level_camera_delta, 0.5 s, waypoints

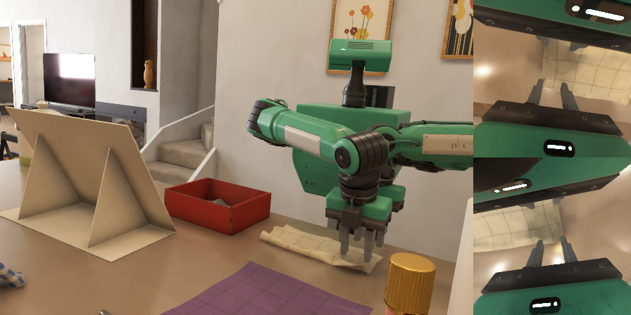R 253 321 720, 13 98 18, 82 0 -58, 36. L 301 320 790, -2 100 -5, -81 1 59, 36. Base. Camera 1286, 1 20 98, 100 -6 0

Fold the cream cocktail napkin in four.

R501521506 L504523504501500501500 B500500500
